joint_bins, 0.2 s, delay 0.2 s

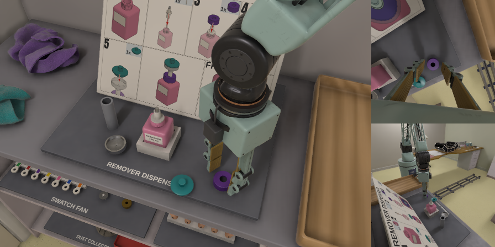R joints 12 43 109 0 28 -66, 750 -154 59, 0 0 -100, -81 59 0, 61. Torso joints 227. Camera 719 225 668, 20 -61 -76, -95 -32 1

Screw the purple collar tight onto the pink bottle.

128 129 128 128 127 128 89 128
